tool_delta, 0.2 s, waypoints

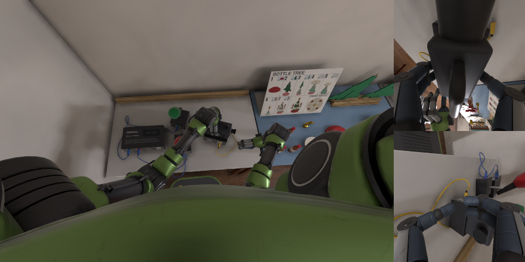R 243 880 245, -78 62 -7, -62 -78 -4, 14, tips 0 -16 129, 12 15 131, -12 15 131. L 117 841 359, 28 96 -8, 26 0 97, 68, tips 0 40 143, 12 -45 147, -12 -46 147. Base. Camera 983, 0 93 37, 100 0 0

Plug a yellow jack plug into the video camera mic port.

R501500500500500500499t500500500i500500500m500500500 L496500482500499500485t500466490i500535492m500531494 B500500500
